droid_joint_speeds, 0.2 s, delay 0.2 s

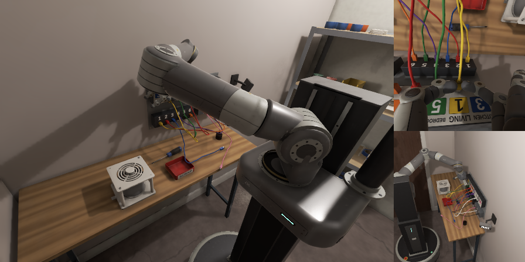R joints 44 72 -86 96 -61 -92 64, 62 -666 1134, 11 -33 -94, 99 5 10, 7, tips 0 -16 158, 30 119 162, 0 14 162, -30 126 155. Torso joints 919. Base. Camera 516 160 1562, -52 -66 -55, -81 58 7

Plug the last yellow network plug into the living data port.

[0.03, 0.00, 0.02, -0.06, -0.01, 0.01, 0.02, 1.00, 0.000, 0.000, 0.000, 0.000, 0.000, 0.000, 0.000, 0.000, 0.000, 0.000, 0.000, 0.000, 0.000, 0.000, 0.000, 0.00]
